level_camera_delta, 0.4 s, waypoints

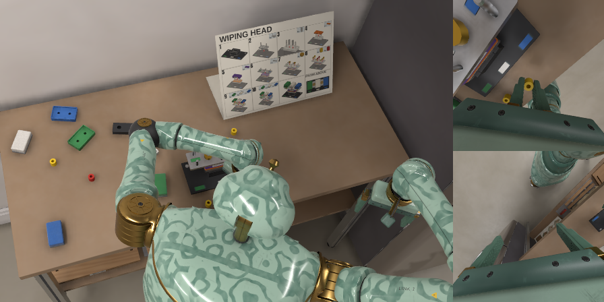R 509 1198 528, 0 100 0, -95 0 30, 110. L 172 1444 708, 1 100 0, 75 -1 -66, 17. Base. Camera 1506, 8 86 50, 100 -9 0

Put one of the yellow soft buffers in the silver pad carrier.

R500500500 L513432580500477500497 B500500500
